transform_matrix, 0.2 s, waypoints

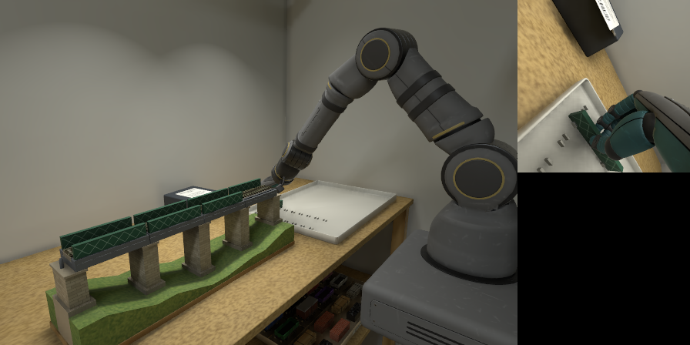R 575 -81 868, 9 -28 -96, 100 1 9, 0, tips 13 33 103, 18 46 105, 3 46 105. Base. Camera 6 622 1181, 64 -74 -23, -76 -65 -1
matrix: 0.012 0.996 0.088 0.575 0.961 0.013 -0.276 -0.081 -0.276 0.087 -0.957 0.868; gripper: 0.000; thumb: 0.013 0.033 0.103; index: 0.018 0.046 0.105; middle: 0.003 0.046 0.105
base: 0.000 0.000 0.000

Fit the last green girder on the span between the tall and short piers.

matrix: 0.012 0.996 0.087 0.574 0.961 0.012 -0.276 -0.081 -0.276 0.087 -0.957 0.868; thumb: 0.014 0.044 0.100; index: 0.017 0.039 0.102; middle: 0.003 0.042 0.103
